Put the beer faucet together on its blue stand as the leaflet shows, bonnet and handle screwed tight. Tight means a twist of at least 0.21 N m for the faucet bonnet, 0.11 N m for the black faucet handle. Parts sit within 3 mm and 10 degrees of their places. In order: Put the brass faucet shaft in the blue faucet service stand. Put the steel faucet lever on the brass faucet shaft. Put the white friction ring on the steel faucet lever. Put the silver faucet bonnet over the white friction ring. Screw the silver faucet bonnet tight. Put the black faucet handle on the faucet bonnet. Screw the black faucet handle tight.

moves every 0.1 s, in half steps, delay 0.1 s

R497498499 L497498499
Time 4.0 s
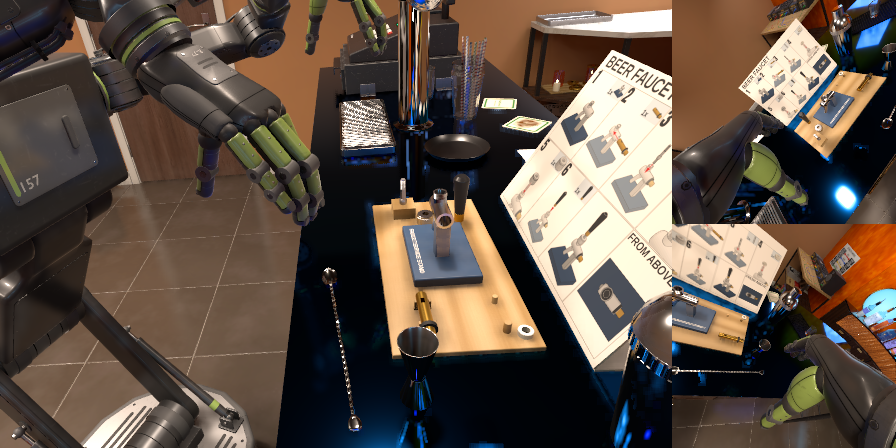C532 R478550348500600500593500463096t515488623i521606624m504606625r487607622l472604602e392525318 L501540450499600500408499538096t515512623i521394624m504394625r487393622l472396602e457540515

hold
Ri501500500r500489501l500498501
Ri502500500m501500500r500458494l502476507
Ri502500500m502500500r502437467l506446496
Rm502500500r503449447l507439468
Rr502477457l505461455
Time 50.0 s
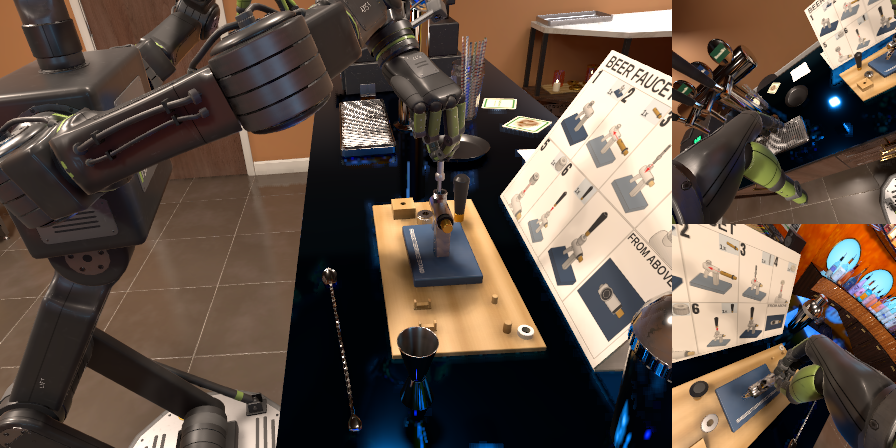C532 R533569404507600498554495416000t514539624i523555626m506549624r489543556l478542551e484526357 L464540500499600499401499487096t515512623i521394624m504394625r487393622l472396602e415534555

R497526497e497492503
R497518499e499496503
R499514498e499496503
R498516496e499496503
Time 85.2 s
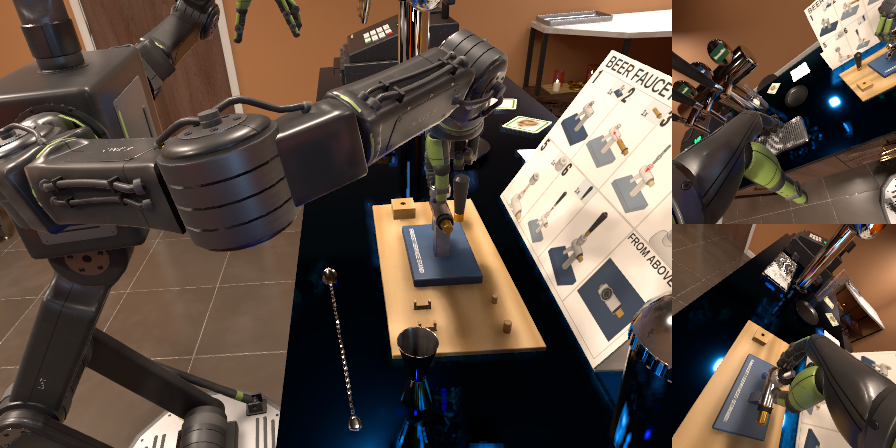C532 R533583404500600499502501600031t515523624i524570625m506570625r490540566l479539560e479540332 L464540499499600499401499486096t515512623i521394624m504394625r487393622l472396602e415534555

R498498501500382500500
R497500499498384501500
R496498500498416501500
R496496500498464501500
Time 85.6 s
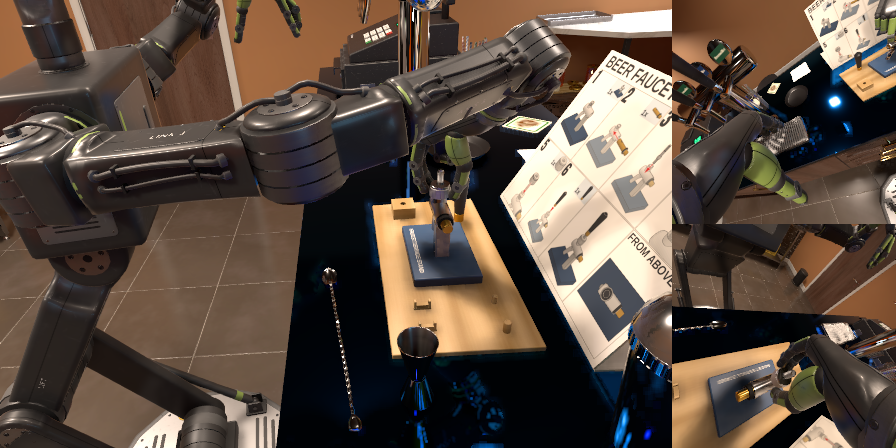C532 R534583404500600501425499566031t515523624i524570625m506570625r490540566l479539560e488543358 L464540499499600499401499486096t515512623i521394624m504394625r487393622l472396602e415534555

R496496495497492499500
hold
Rt500501500i500499500
R498500496497504499500t500504500i500495500m500496500
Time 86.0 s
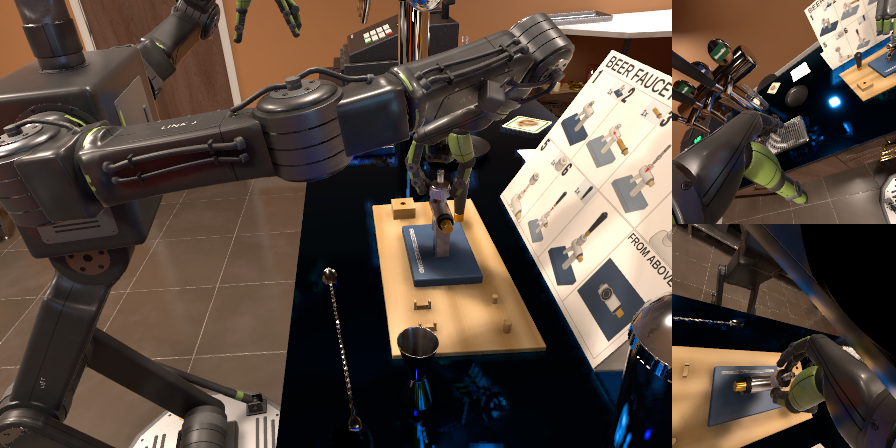C532 R533582404500600501415499553032t515523624i524570625m506570625r490540566l479539560e489543365 L464540500499600499401499487096t515512623i521394624m504394625r487393622l472396602e415534555

R497500499499508498500e500496489
R497498497500518500500t500504500i500495500m500496500e496494476
R496496495500530500500t500501500i500499500m500501500
R498498495500556500500t501507498i499497499m500498499r500500499l500501498
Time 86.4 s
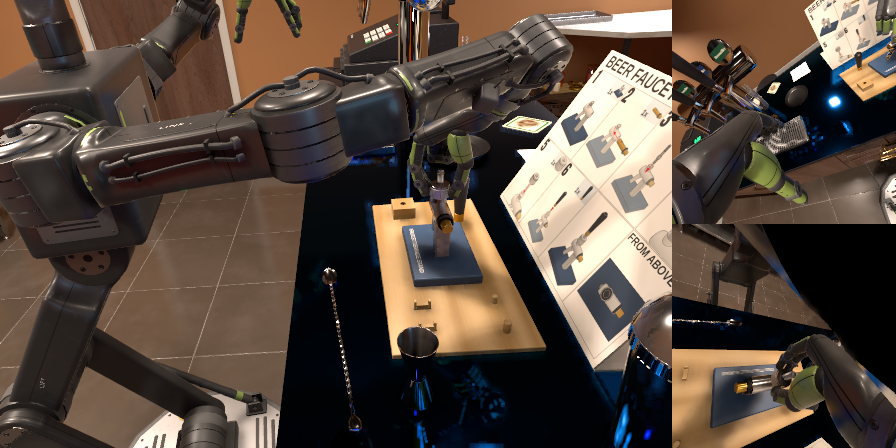C532 R533583404500600500420500559025t515526624i524565626m506567625r490540566l479539560e489542362 L464540500499600499401499487096t515512623i521394624m504394625r487393622l472396602e415534555

R498500496501590497500t502514496i499495498m500494498r500500497l501500497e471498388
R498500496502614499500t502516496i499493498m500492497l501501497
R497498497502620499500t502514496m500492497r500500497l501501497e449484387
R497498499502612499500i499492498m500491497r500500497
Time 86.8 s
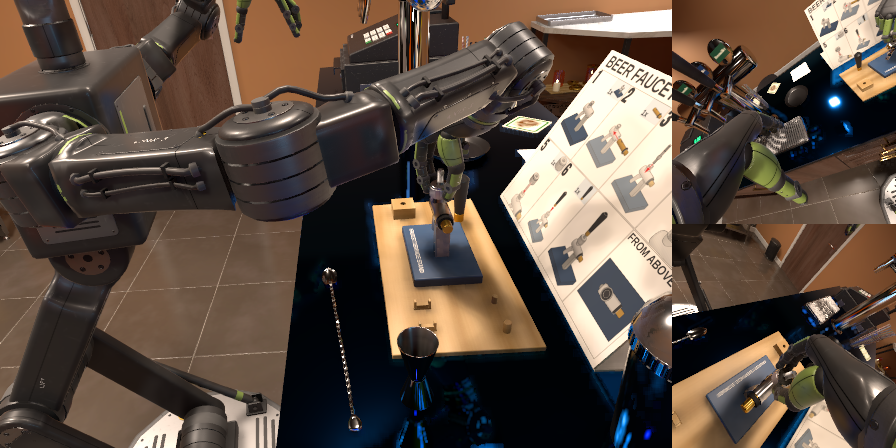C532 R533583404500600499468501595022t515529623i524565625m506567625r490540564l479539557e483541340 L464540500499600499401499487096t515512623i521394624m504394625r487393622l472396602e415534555

R498498501502600499500r500500497l500500498
R500498500502592499500r500500497l500500498e461450463
R500498500501586497500
R499498498501580497500r500501497l500501498
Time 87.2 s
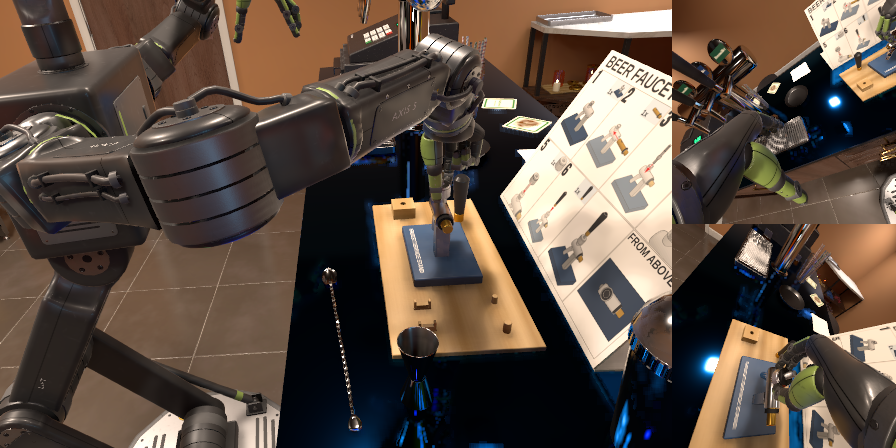C532 R533583404499600499543501590022t515529624i525564625m507567625r490540560l479540554e474534327 L464540499499600499401499486096t515512623i521394624m504394625r487393622l472396602e415534555

R499498498502576499500e486444513
R499498498500578500500
R499498498500578500500t501509498i498495499m499494498r500501498l500501498e509478529
R499498498500582500500e524510529
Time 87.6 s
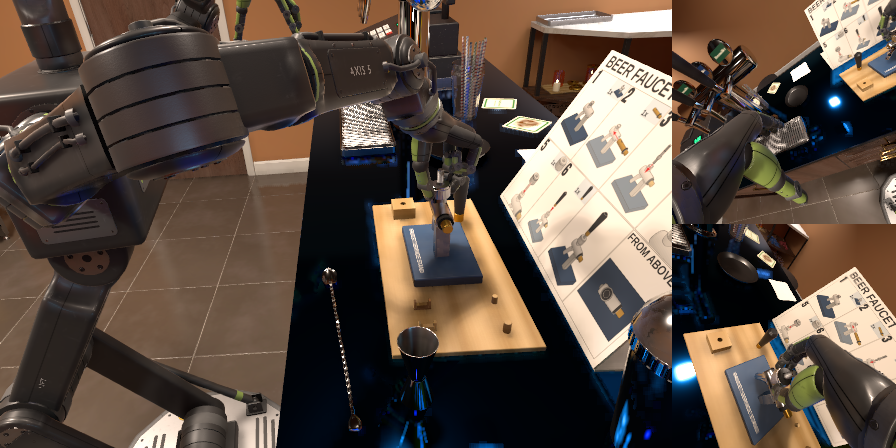C532 R533583404500600499586500552022t515529623i525564625m507567625r490541558l479541552e470522329 L464540500499600499401499487096t515512623i521394624m504394625r487393622l472396602e415534555

R499498498500592500500t502510498i498494499m499493498
R501498497500606500500i499493498m500493498r499501499
R501498497500614500500t501509498i499494498m500494498
R498498496500618500500i499495498m500496498r499501500e532484606
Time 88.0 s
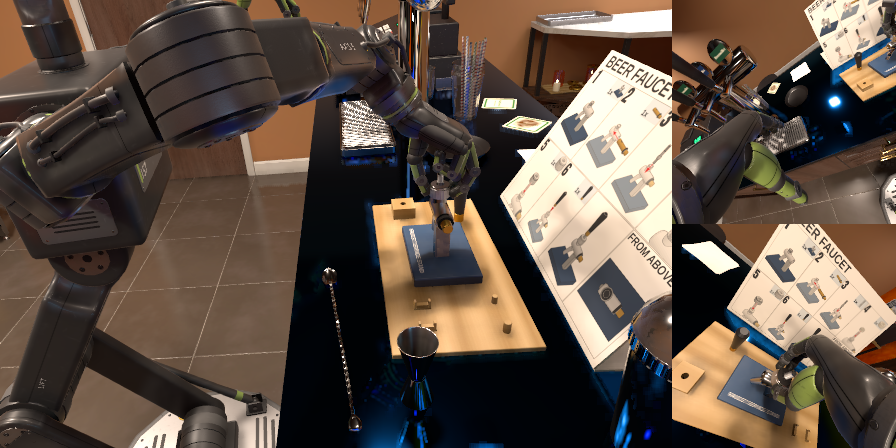C532 R533583405499600500599501485022t516528624i524564625m506566625r490542556l478542551e476520339 L464540500499600499401499487096t515512623i521394624m504394625r487393622l472396602e415534555

R498498496500618500500r500501500e528488610
R498498495498616501500e523500608
R498498495498618501500t500512497m500494498
R498498495500616500500t500514496i499494498
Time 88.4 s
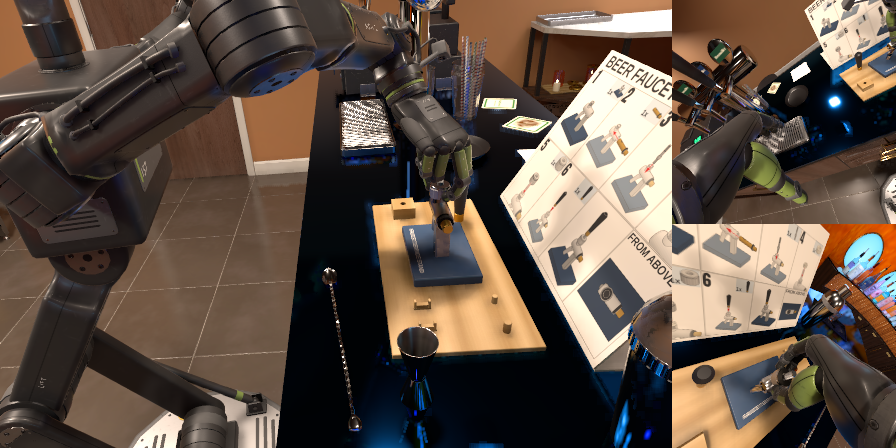C532 R534583404499600500551501414023t516527624i524564625m506566624r490543556l478542551e482518362 L464540500499600499401499486096t515512623i521394624m504394625r487393622l472396602e415534555

R498498495500608500500t501515496i499493498m500493498e517540576
R495498494498598501500t501515496e509532573
R495498494498580501500e500516568
R496498495499544498500e497504543
